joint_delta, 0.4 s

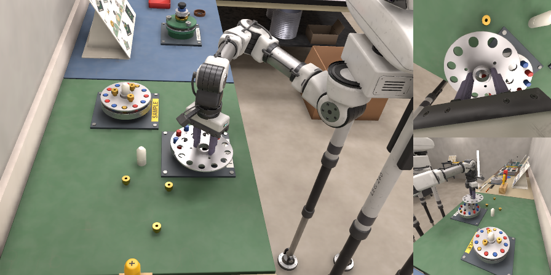R joints 54 99 -76 123 105 -97 20, 626 62 972, 0 0 -100, 78 -63 0, 40. Torso joints 598. Base. Camera 743 895 1729, -11 -75 -65, -99 7 8

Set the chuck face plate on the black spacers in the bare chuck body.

R603472509496480472314461 B500500500
